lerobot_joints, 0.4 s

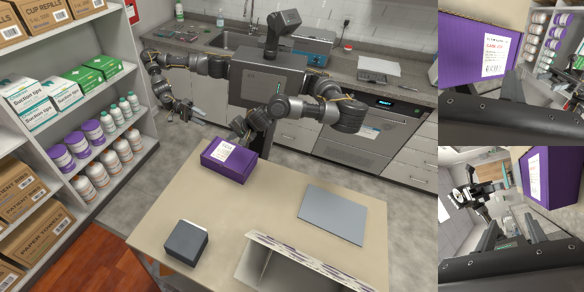R joints 96 87 -113 135 -4 29 -18, 374 -225 179, 18 97 -14, -3 -14 -99, 50. L joints 107 17 -91 106 -49 19 1, 454 -66 182, -11 -60 -79, -15 -78 61, 0. Torso joints 688. Base. Camera 1164 134 895, -65 -23 -72, -34 94 1
{"right_j1.pos": 95.9, "right_j2.pos": 87.0, "right_j3.pos": -113.0, "right_j4.pos": 135.3, "right_j5.pos": -4.1, "right_j6.pos": 29.4, "right_j7.pos": -18.5, "right_grip.pos": 46, "left_j1.pos": 106.5, "left_j2.pos": 17.1, "left_j3.pos": -91.1, "left_j4.pos": 106.4, "left_j5.pos": -49.4, "left_j6.pos": 19.4, "left_j7.pos": 1.3, "left_grip.pos": 0, "t1.pos": 688.1, "forward.pos": 0.0, "left.pos": 0.0, "turn_left.pos": 0.0}

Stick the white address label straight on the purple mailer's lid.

{"right_j1.pos": 95.8, "right_j2.pos": 87.0, "right_j3.pos": -113.0, "right_j4.pos": 135.2, "right_j5.pos": -4.0, "right_j6.pos": 29.5, "right_j7.pos": -18.6, "right_grip.pos": 46, "left_j1.pos": 109.1, "left_j2.pos": 28.6, "left_j3.pos": -89.7, "left_j4.pos": 118.6, "left_j5.pos": -49.9, "left_j6.pos": 21.2, "left_j7.pos": 4.0, "left_grip.pos": 35, "t1.pos": 688.5, "forward.pos": 0.0, "left.pos": 0.0, "turn_left.pos": 0.0}
